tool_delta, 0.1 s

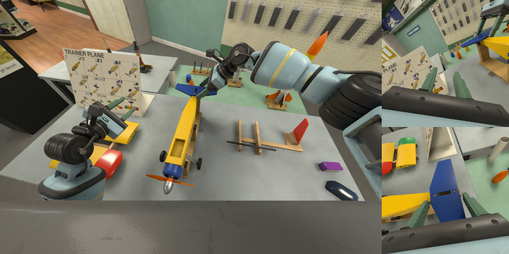R 45 360 479, -62 77 14, 21 0 98, 80. L -231 320 341, 31 18 93, 68 64 -35, 39. Base. Head 0 53. Camera 525, 0 80 60, 100 0 0

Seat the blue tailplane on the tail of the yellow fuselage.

R501498477499500500500 L500500500 B500500500
